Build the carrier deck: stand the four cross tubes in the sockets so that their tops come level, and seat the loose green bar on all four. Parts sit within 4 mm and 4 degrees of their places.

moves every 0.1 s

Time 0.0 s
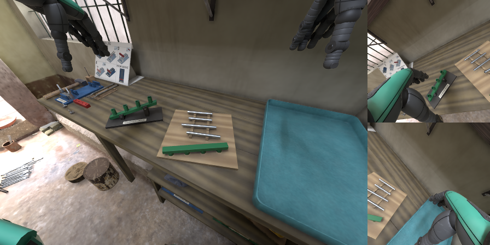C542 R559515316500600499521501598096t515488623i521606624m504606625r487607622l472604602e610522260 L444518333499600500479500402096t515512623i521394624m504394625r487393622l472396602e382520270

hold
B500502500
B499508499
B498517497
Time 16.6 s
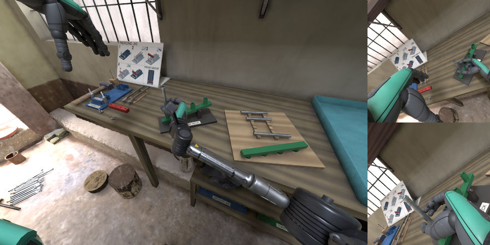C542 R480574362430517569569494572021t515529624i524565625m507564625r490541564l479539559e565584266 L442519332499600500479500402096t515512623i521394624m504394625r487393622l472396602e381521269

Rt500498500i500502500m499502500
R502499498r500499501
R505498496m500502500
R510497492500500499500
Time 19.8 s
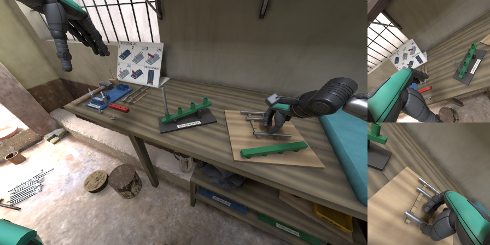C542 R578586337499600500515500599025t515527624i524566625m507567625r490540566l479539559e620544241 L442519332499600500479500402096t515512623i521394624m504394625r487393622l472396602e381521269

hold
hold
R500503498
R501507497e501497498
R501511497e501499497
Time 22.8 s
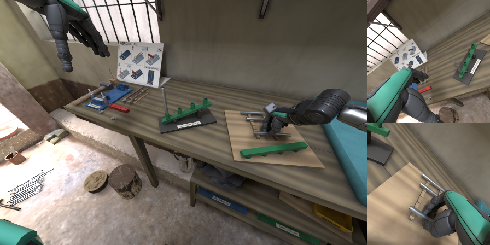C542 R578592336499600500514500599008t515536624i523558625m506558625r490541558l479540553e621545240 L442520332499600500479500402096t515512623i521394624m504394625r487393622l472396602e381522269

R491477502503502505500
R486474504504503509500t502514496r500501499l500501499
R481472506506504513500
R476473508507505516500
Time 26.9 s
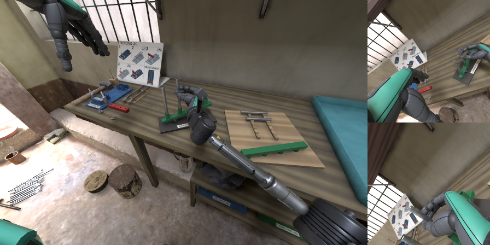C542 R494561365428501569569500572008t515535624i524558626m506558625r489543556l478542551e571587261 L442519332499600500479500402096t515512623i521394624m504394625r487393622l472396602e381521269

R500505499
R500505500
R500505500
R500505500
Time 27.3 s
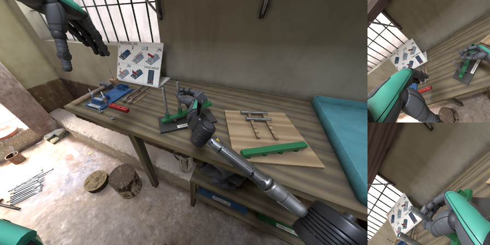C542 R494563365428501569569500572008t515535624i524558626m506558625r489543556l478542551e571588260 L442519332499600500479500402096t515512623i521394624m504394625r487393622l472396602e381521269

R500505500
R500506500
R500505499
R500505499
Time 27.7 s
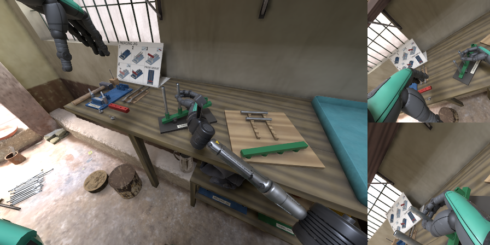C542 R494566365428501569569500572008t515535624i524558626m506558625r489543556l478542551e571589259 L442519332499600500479500402096t515512623i521394624m504394625r487393622l472396602e381521269

R500505500e502499500
R500505500
R501504500500500499500
hold
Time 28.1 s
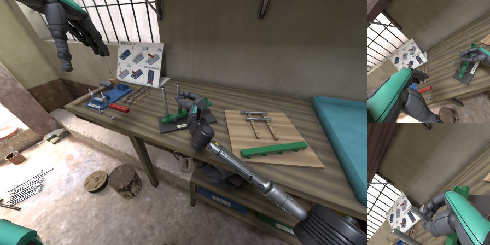C542 R494567365428501569569500572008t515535624i524558626m507558625r489543556l478542551e571588259 L442519332499600500479500402096t515512623i521394624m504394625r487393622l472396602e381522269

R500499500500500500500
hold
hold
hold
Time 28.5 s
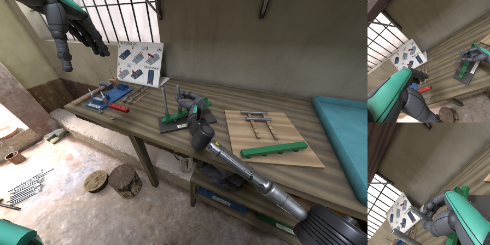C542 R494567365428501569569500572008t515536624i524558626m507558625r489543556l478542551e571588259 L442519332499600500479500402096t515512623i521394624m504394625r487393622l472396602e381521269

hold
hold
R500500500499500500500t500510497i499495498m499495498
Rt500503499i500498499m500499499
Rt500499500i500501500m500501500
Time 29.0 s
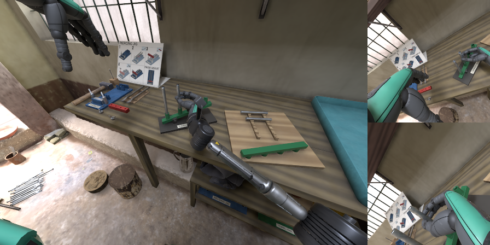C542 R494567365428502569569500572010t515534625i524559626m506559625r489543556l478542551e571588260 L442519332499600500479500402096t515512623i521394624m504394625r487393622l472396602e381522269

Rt500499500i500501500m500501500
Rt500498500i500502500m500502500
Rt500498500i500503500m500502500
Rt500495500i500505500m500505500r500499502l500500501
Rl501498503
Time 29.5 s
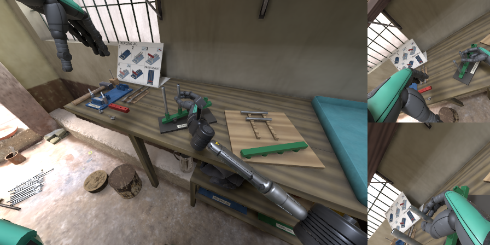C542 R494567365428502569569500572016t515532625i524562626m506562625r489542556l478542551e571588259 L442519332499600500479500402096t515512623i521394624m504394625r487393622l472396602e381521269

Rr500498506l501498506
Rr500499504l500499503
Rl500500502
Rr500500502l500500502
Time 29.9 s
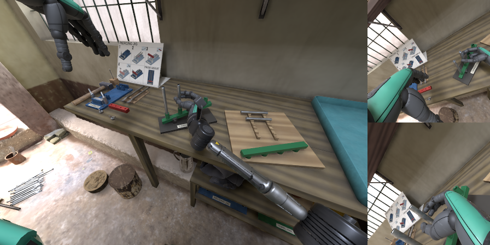C542 R494567365428502569569500572021t515529625i524565626m506565625r490541562l478540556e571588259 L442519332499600500479500402096t515512623i521394624m504394625r487393622l472396602e381521269

hold
Rr500500502
Rr500500502l501500502
Rt500498500i500502500m500502500r500500502
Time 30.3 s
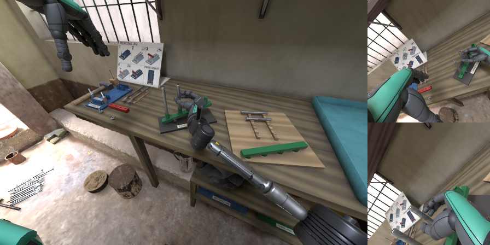C542 R494567365428502569569500572022t515528625i524565626m506565625r490541564l478539559e571588259 L442519332499600500479500402096t515512623i521394624m504394625r487393622l472396602e381521269

R502499498
R505498496r500500501
R509496492500500499500e506504492
R513492488499500498500e509506489
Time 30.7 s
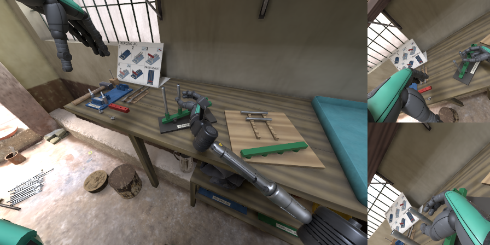C542 R496567363428502569569500572025t515527625i524567626m506567625r490541565l479539559e573589258 L442520332499600500479500402096t515512623i521394624m504394625r487393622l472396602e381521269

R518487484498499495500
R522482481497498492500
R525477479496496488500
R527475478494495485500
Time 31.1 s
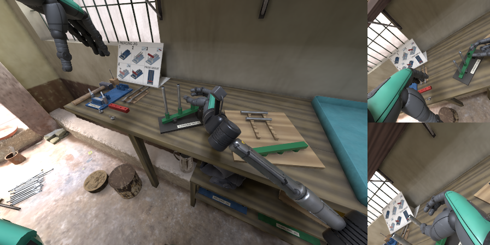C542 R506559354427516566566495575025t515527625i524567626m506567625r490541565l479539559e583586255 L442519332499600500479500402096t515512623i521394624m504394625r487393622l472396602e381521269

R530477482493495483500e544465501
R533482487493495483500e543462499
R537489494493495483500e540462494
R541495499493495482500
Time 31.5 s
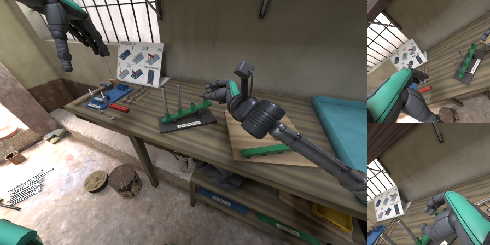C542 R518554349428537559560488579025t515527625i524567626m506567625r490541565l479539559e600572255 L442520332499600500479500402096t515512623i521394624m504394625r487393622l472396602e381522269

R544498503493495482500
R545501506493495482500
R544502507492495483500
R544502507492495483500
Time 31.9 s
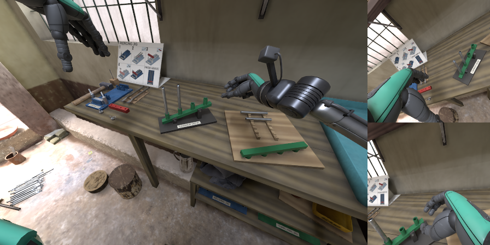C542 R538555351438562548549482586025t515527625i524567626m506567625r490541565l479539559e612559250 L442520332499600500479500402096t515512623i521394624m504394625r487393622l472396602e381522269

R544503506493495482500
R544503506493495482500e512476492
R544503507493495482500
R543503507493495482500
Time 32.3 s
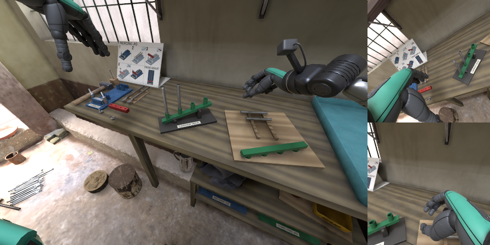C542 R557557354452580537537480591025t515527625i524567626m506567625r490541565l479539559e617550246 L442519332499600500479500402096t515512623i521394624m504394625r487393622l472396602e381522269

R540506509493495482500
R536511511492495482500
R531518515492495482500
R525524518493495482500
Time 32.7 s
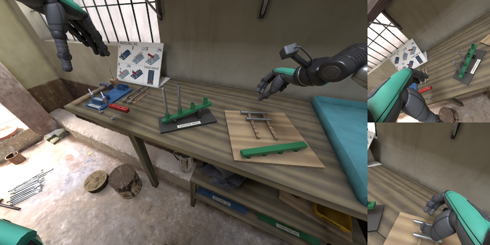C542 R572563358471592525525482595025t515527625i524567626m506567625r490541565l479539559e616546248 L442519332499600500479500402096t515512623i521394624m504394625r487393622l472396602e381522269

R520529522494495482500
R517532523494495482500
R515533522494496484500
R513533518495496486500
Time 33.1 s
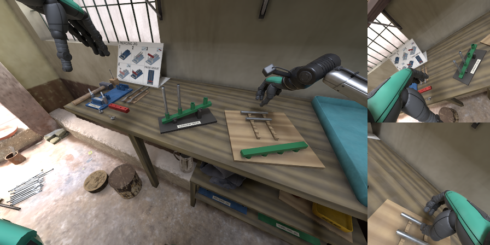C542 R580576367492599515515486598025t515527625i524567626m506567625r490541565l479539559e611547256 L442519332499600500479500402096t515512623i521394624m504394625r487393622l472396602e381521269

R509530513496497489500
R506525509498498493500e493501508
R503517505499499496500e496501504
R501510502
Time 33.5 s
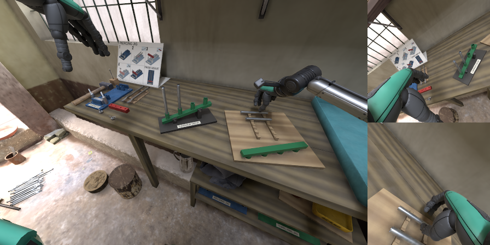C542 R582586370501599512511488599025t515527625i524567626m506567625r490541565l479539559e607548260 L442519332499600500479500402096t515512623i521394624m504394625r487393622l472396602e381521269

hold
R500502499
hold
hold
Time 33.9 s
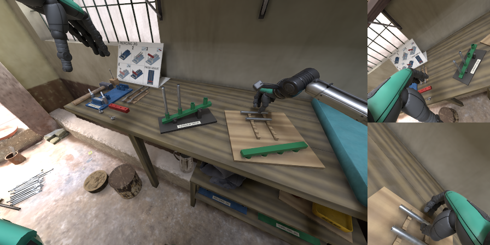C542 R582587370501599512511488599025t515527625i524567626m506567625r490541565l479539559e607549260 L442520332499600500479500402096t515512623i521394624m504394625r487393622l472396602e381522269

R500502501
R499506501500501501500
R499511501
R500514501
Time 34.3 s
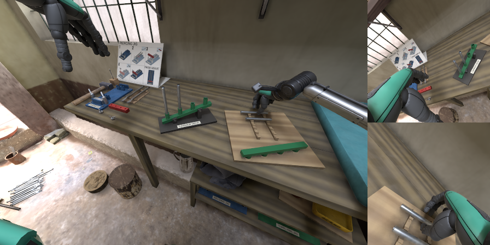C542 R582589370500599512512488599025t515527625i524567626m506567625r490541565l479539559e607550261 L442520332499600500479500402096t515512623i521394624m504394625r487393622l472396602e381522269

R500512501
R500508501
R500503501
R500502500
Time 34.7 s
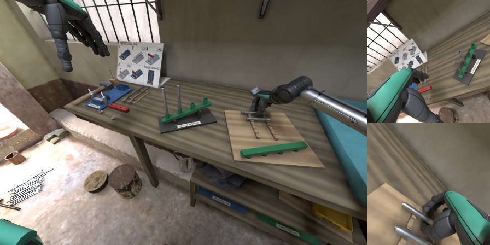C542 R582593371500599512512488599025t515527625i524567626m506567625r490541565l479539559e606552261 L442520332499600500479500402096t515512623i521394624m504394625r487393622l472396602e381522269

hold
Rt500504500i500496500m500497500
Rt500506500i500494500m500495500
Rt500506500i500494500m500495500
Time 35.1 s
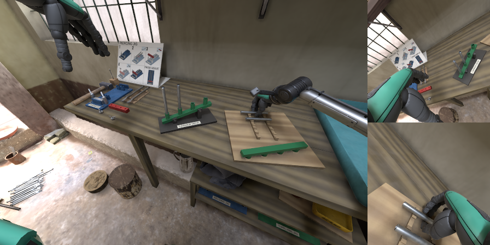C542 R582593371500599512512488599017t515531625i524562626m506563625r490541565l479539559e606552261 L442520332499600500479500402096t515512623i521394624m504394625r487393622l472396602e381522269

Rt500505500i500494500m500495500
Rt500505500i500494500m500495500
Rt500505500i500494500m500495500
Rt500501500i500499500m500494500
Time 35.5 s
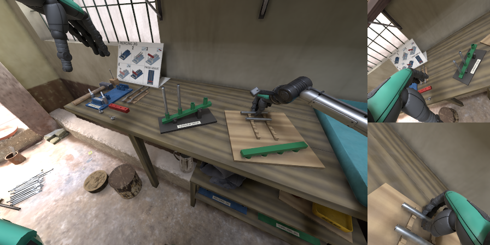C542 R582593371500599512512488599010t515534625i524558626m506559626r490541565l479539559e606552261 L442520332499600500479500402096t515512623i521394624m504394625r487393622l472396602e381522269

Rt500505498i499496499m500498499
Rt501512496i498494497m500497497r500500498l500500498
Rt502517494i498492497m499495496r500500497
Rm499494497l501500497
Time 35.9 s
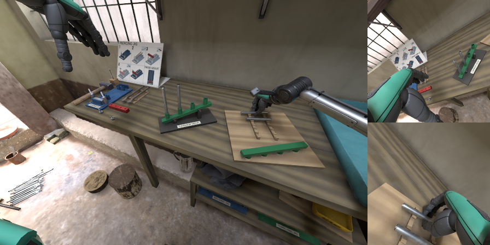C542 R582593371500599512512488599008t515535624i524557626m506558625r490541563l478539558e606552261 L442520332499600500479500402096t515512623i521394624m504394625r487393622l472396602e381522269

Rr500500497
Ri499492497r500500497l501501498
Rm500493497l501501498
Rr500501497l500500498
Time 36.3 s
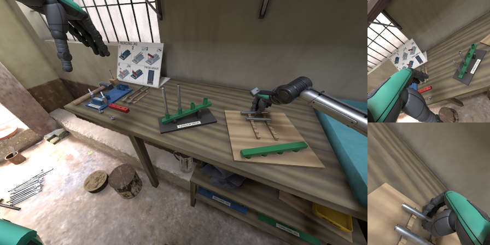C542 R582593371500599512512488599008t515535624i524557626m506558625r490541560l479540555e606552261 L442520332499600500479500402096t515512623i521394624m504394625r487393622l472396602e381522269

R500499500l500500498
R500496500
R500492499r500501497l500501498
R498487499501501501500
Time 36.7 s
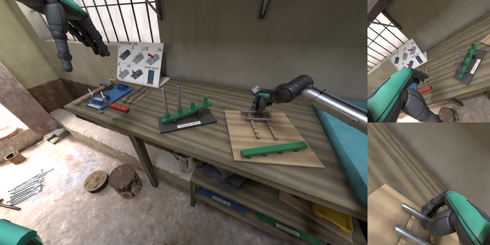C542 R582591371500599512512488599008t515535624i524557626m507558625r490542557l478541552e606551261 L442520332499600500479500402096t515512623i521394624m504394625r487393622l472396602e381522269

R496482499503502502500
R492479499505504505500r500501499l500501499
R488477499506505508500
R483478498508507510500
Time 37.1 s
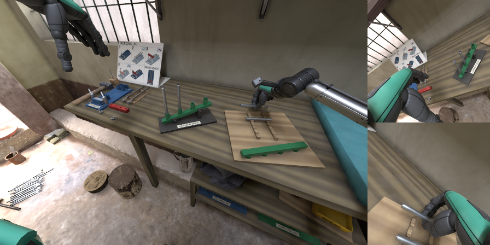C542 R579584371494598518518484597008t515535624i524557626m507558625r490543556l478542551e607550259 L442520332499600500479500402096t515512623i521394624m504394625r487393622l472396602e381522269

R480479497510508512500e506501493
R479481497511509513500
R479482497511509513500
R477483497511510514500
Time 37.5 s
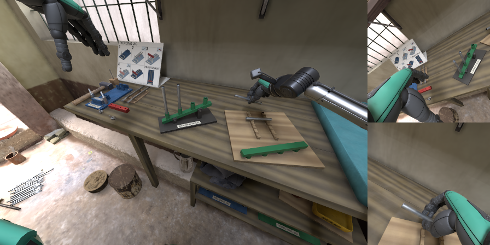C542 R569575370480591536536473590008t515535624i524557626m507558625r490543556l478542551e609552257 L442519332499600500479500402096t515512623i521394624m504394625r487393622l472396602e381521269

R477483497511510514500
R475486497511509514500
R475487497511509513500
R473489497511509513500
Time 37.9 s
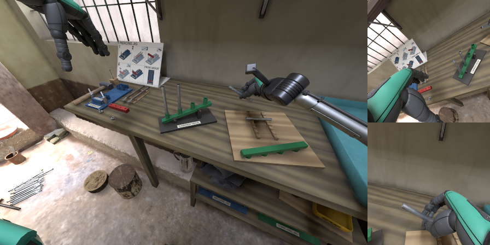C542 R559569370469579552553468579008t515535624i524557626m507558625r490543556l478542551e608557256 L442519332499600500479500402096t515512623i521394624m504394625r487393622l472396602e381521269

R472490497511510513500e490514505
R472491497511510514500e487515506
R472491497511509514500e484517507
R472490498512509513500e481518508
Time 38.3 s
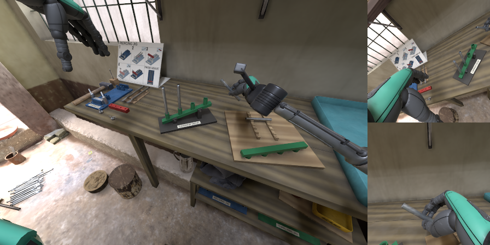C542 R548565369464566566567469567008t515535624i524557626m507558625r490543556l478542551e603563258 L442519332499600500479500402096t515512623i521394624m504394625r487393622l472396602e381521269

R471491497511509513500e479519510
R471491497511510513500e476518510
R472492497511510514500e473518511
R471492498512509513500e471516510
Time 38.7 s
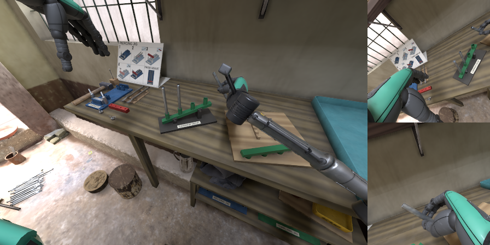C542 R535560369464545582583474550008t515535624i524557626m507558625r490543556l478542551e593571262 L442520332499600500479500402096t515512623i521394624m504394625r487393622l472396602e381521268

R470495497511509513500e468517510
R470496498511509513500e465515510
R469499498511510513500e464514510
R469500498511510513500e462512509
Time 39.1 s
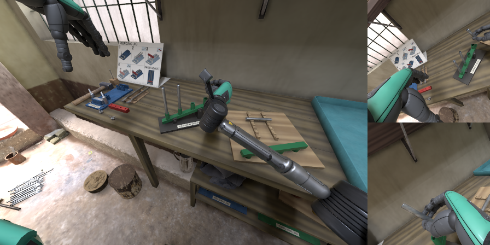C542 R523558369470525592592483535008t515535624i524557626m507558625r490543556l478542551e580577267 L442520332499600500479500402096t515512623i521394624m504394625r487393622l472396602e381522269

R468502497511509513500e460510508
R470503498511509513500e460507506
R472504498510508512500e462505505
R477505498508507510500e468503503
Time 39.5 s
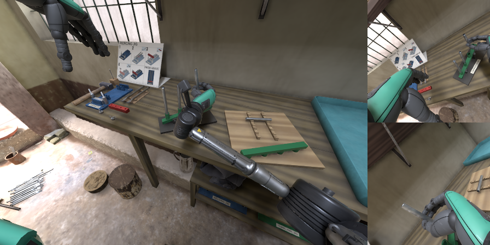C542 R512559368479507598598496521008t515535624i524557626m507558625r490543556l478542551e564580269 L442520332499600500479500402096t515512623i521394624m504394625r487393622l472396602e381522269

R483506499506505507500
R490506500504503504500
R496506499
hold
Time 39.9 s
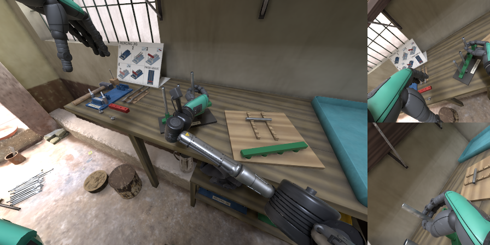C542 R508562368483501599599500517008t515535624i524557626m507558625r490543556l478542551e556581269 L442520332499600500479500402096t515512623i521394624m504394625r487393622l472396602e381522269

R500500500
hold
Rt503515495i498492497
R500500500500500501500
R500502500500500502500
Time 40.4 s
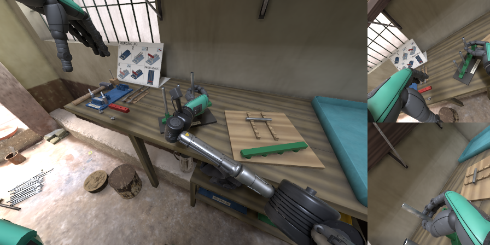C542 R508562368483501599599501517008t515535624i524557626m507558625r490543556l478542551e556581269 L442520332499600500479500402096t515512623i521394624m504394625r487393622l472396602e381522269

R500504500500500503500
R500505500499500504500e500500501
R500505500499500504500e501498502
R500505500e501498501
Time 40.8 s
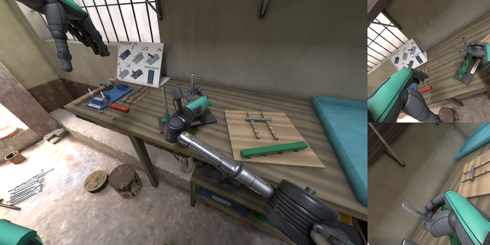C542 R508564368483501599598506517008t515535624i524557626m507558625r490543556l478542551e556581269 L442520332499600500479500402096t515512623i521394624m504394625r487393622l472396602e381522269

R500505500500500501500e501500500
R500505500
R500506500
R500505500
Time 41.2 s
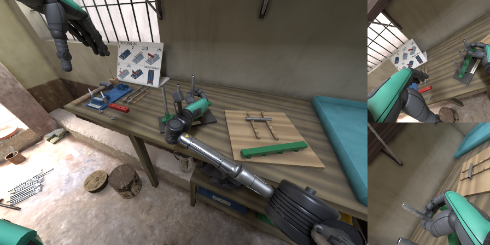C542 R508566368483501599598507517008t515535624i524557626m507558625r490543556l478542551e556581269 L442519332499600500479500402096t515512623i521394624m504394625r487393622l472396602e381521269

R500505499
R500505499
R500506500
R500506500
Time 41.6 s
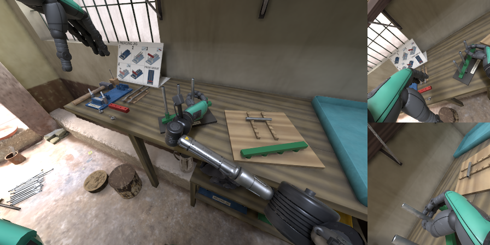C542 R508568368483501599598507517008t515535624i524557626m507558625r490543556l478542551e556582269 L442519332499600500479500402096t515512623i521394624m504394625r487393622l472396602e381521269

R500505500
R500505500
R500505500
R500505500
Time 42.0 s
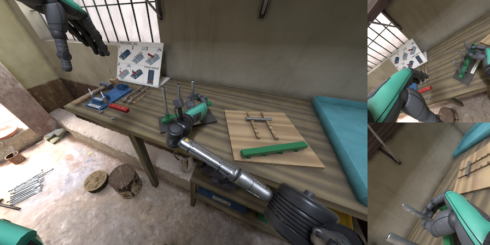C542 R508571368483501599598507517008t515535624i524557626m507558625r490543556l478542551e556583268 L442519332499600500479500402096t515512623i521394624m504394625r487393622l472396602e381521269

R500505500
R500505499
R500505499
hold
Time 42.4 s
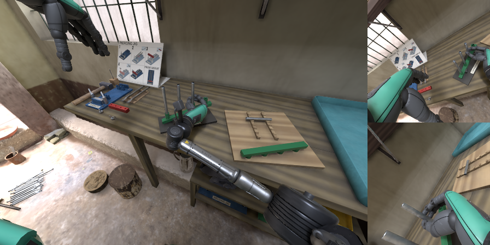C542 R508572368483500599598506517008t516535624i524557626m507558625r490543556l478542551e556583268 L442519331499600500479500402096t515512623i521394624m504394625r487393622l472396602e381521269

R500499500
hold
hold
hold
